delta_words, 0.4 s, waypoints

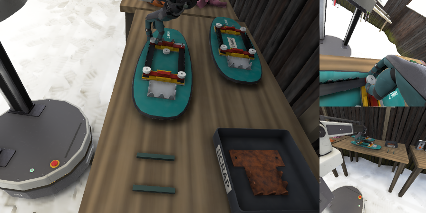R 17 419 755, -1 100 0, -71 -1 70, 21, tips 15 28 121, 24 63 123, 6 64 123, -9 31 76, -18 32 68. Base. Camera 1338, 8 73 68, 99 -10 0

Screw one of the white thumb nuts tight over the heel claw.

R right 1 up 1 cw 18 tipright 1 close 15t501510497i499495499m500494498r500499495l502498494 B500500500
